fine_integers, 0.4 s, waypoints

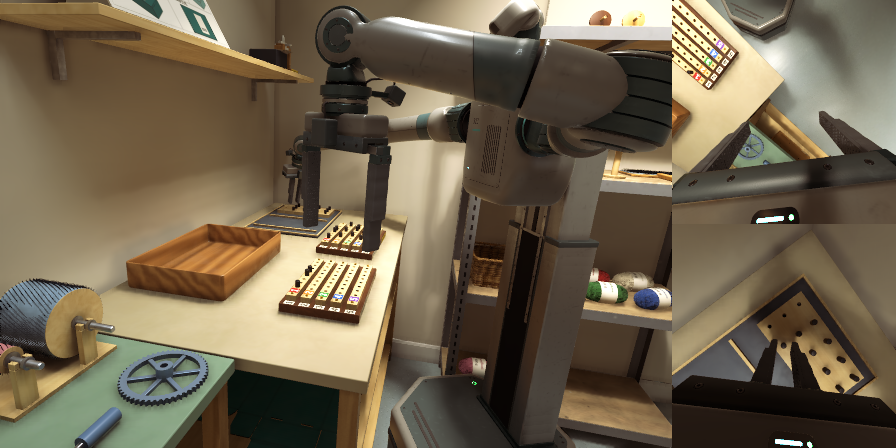R 586 -768 850, 9 -23 -97, -92 -38 0, 25. L 603 458 1066, 0 0 -100, -50 87 0, 128. Base. Camera 708 1022 1229, -17 -95 -26, -99 16 5
58628,-76817,85006,24813,-16606,3117,2500,60315,45790,106596,8151,-30317,52,12800,0,0,0

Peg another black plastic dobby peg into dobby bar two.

58603,-76760,81960,24814,-16605,3109,2500,60315,45799,106587,8149,-30311,58,12800,0,4,-3
